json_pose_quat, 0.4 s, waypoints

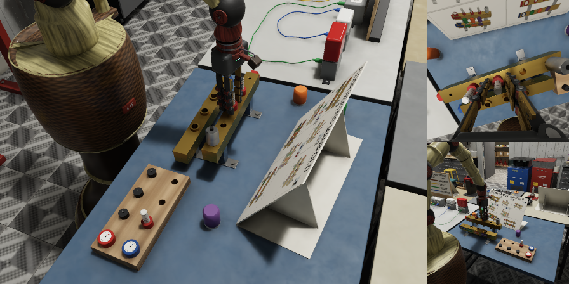R 551 77 139, 0 0 -100, -11 -99 0, 40. Base. Camera 1002 -612 859, -42 54 -73, 84 54 -8
{"arm": {"position": [0.551, 0.077, 0.139], "rotation": [0.001, -0.998, 0.058, 0.000], "gripper": 0.040}, "base": [0.000, 0.000, 0.000]}

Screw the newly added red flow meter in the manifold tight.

{"arm": {"rotation": [0.001, -0.998, 0.057, 0.001], "gripper": 0.000}}
